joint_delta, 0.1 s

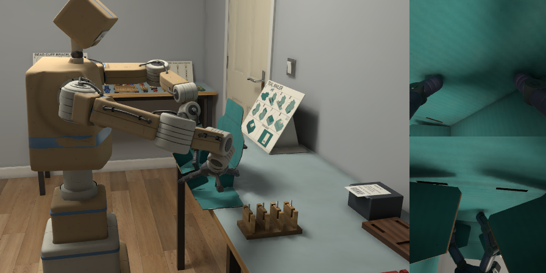R joints 82 41 -101 89 -31 24 -37, 446 -112 35, 5 77 -64, -100 2 -5, 126, tips 0 -100 128, 0 100 130. L joints 95 4 -106 79 -56 -5 29, 473 12 18, 25 -27 -93, 73 68 0, 71, tips 0 44 146, 0 -44 146. Torso joints 438. Base. Camera 82 -1463 589, 24 93 -27, 97 -24 2

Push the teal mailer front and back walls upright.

R505489500474490524506500t500511507i500480512 L495497496495502497499499t500499500i500499502 B500500500
